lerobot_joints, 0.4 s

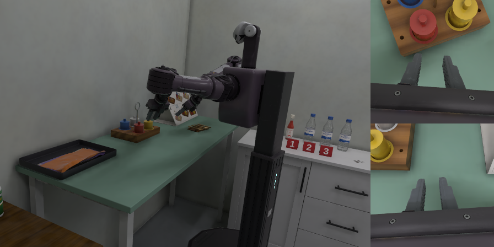R joints 112 31 -115 127 -54 -36 -19, 489 -26 125, 67 24 -71, 33 -94 -1, 21. L joints 114 77 -108 136 -66 -17 -46, 459 238 140, 53 -12 -84, -21 -98 0, 33. Torso joints 714. Base. Camera -538 1267 489, 58 -78 -25, -78 -61 8
{"right_j1.pos": 112.3, "right_j2.pos": 30.5, "right_j3.pos": -114.9, "right_j4.pos": 127.1, "right_j5.pos": -54.3, "right_j6.pos": -35.7, "right_j7.pos": -19.2, "right_grip.pos": 19, "left_j1.pos": 113.6, "left_j2.pos": 77.0, "left_j3.pos": -108.0, "left_j4.pos": 135.7, "left_j5.pos": -66.1, "left_j6.pos": -16.5, "left_j7.pos": -46.4, "left_grip.pos": 30, "t1.pos": 713.9, "forward.pos": 0.0, "left.pos": 0.0, "turn_left.pos": 0.0}

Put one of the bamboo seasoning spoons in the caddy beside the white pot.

{"right_j1.pos": 112.3, "right_j2.pos": 30.2, "right_j3.pos": -114.8, "right_j4.pos": 126.9, "right_j5.pos": -54.6, "right_j6.pos": -35.7, "right_j7.pos": -18.9, "right_grip.pos": 19, "left_j1.pos": 113.6, "left_j2.pos": 77.4, "left_j3.pos": -108.1, "left_j4.pos": 135.7, "left_j5.pos": -66.0, "left_j6.pos": -16.5, "left_j7.pos": -46.7, "left_grip.pos": 30, "t1.pos": 713.8, "forward.pos": -23.1, "left.pos": -46.5, "turn_left.pos": -12.7}
